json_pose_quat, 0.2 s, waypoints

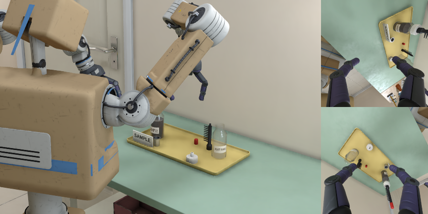R 391 -330 250, 11 5 -99, -30 95 2, 80, tips 0 -52 146, 0 45 147. L 391 -50 194, 13 -41 -90, 68 -63 38, 81, tips 0 52 146, 0 -45 147. Base. Camera -1236 -714 838, 90 26 -35, 28 -96 0
{"right": {"position": [0.391, -0.330, 0.250], "rotation": [0.057, -0.149, 0.987, 0.017], "gripper": 0.080, "thumb": [0.000, -0.052, 0.146], "index": [0.000, 0.045, 0.147]}, "left": {"position": [0.391, -0.050, 0.194], "rotation": [0.220, 0.902, 0.371, -0.017], "gripper": 0.081, "thumb": [0.000, 0.052, 0.146], "index": [0.000, -0.045, 0.147]}, "base": [0.000, 0.000, 0.000]}

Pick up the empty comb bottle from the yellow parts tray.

{"right": {"position": [0.426, -0.371, 0.215], "rotation": [0.083, -0.198, 0.977, 0.018], "gripper": 0.062, "thumb": [0.000, -0.044, 0.146], "index": [0.000, 0.033, 0.147]}, "left": {"position": [0.388, -0.089, 0.174], "rotation": [0.296, 0.819, 0.487, -0.071], "gripper": 0.071, "thumb": [0.000, 0.044, 0.146], "index": [0.000, -0.042, 0.147]}}
